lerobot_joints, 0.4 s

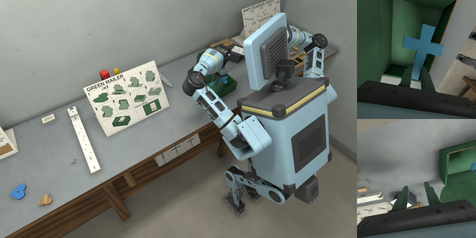R joints 148 55 -89 119 -82 95 -115, 476 -245 184, 29 0 -96, 1 100 0, 40. L joints 143 14 -97 89 -72 94 -17, 501 36 121, 0 10 -99, -100 0 0, 21. Torso joints 332. Base. Camera -228 816 1053, 51 -35 -78, -57 -82 0
{"right_j1.pos": 147.9, "right_j2.pos": 55.1, "right_j3.pos": -89.0, "right_j4.pos": 118.8, "right_j5.pos": -81.8, "right_j6.pos": 94.7, "right_j7.pos": -115.5, "right_grip.pos": 36, "left_j1.pos": 142.5, "left_j2.pos": 13.7, "left_j3.pos": -97.1, "left_j4.pos": 88.8, "left_j5.pos": -71.8, "left_j6.pos": 94.1, "left_j7.pos": -16.6, "left_grip.pos": 19, "t1.pos": 331.8, "forward.pos": 0.0, "left.pos": 0.0, "turn_left.pos": 0.0}

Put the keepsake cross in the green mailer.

{"right_j1.pos": 147.9, "right_j2.pos": 55.1, "right_j3.pos": -89.0, "right_j4.pos": 118.9, "right_j5.pos": -81.7, "right_j6.pos": 94.7, "right_j7.pos": -115.4, "right_grip.pos": 36, "left_j1.pos": 137.3, "left_j2.pos": 13.7, "left_j3.pos": -100.0, "left_j4.pos": 90.4, "left_j5.pos": -76.7, "left_j6.pos": 89.4, "left_j7.pos": -15.5, "left_grip.pos": 9, "t1.pos": 331.8, "forward.pos": 0.0, "left.pos": -0.1, "turn_left.pos": 0.0}
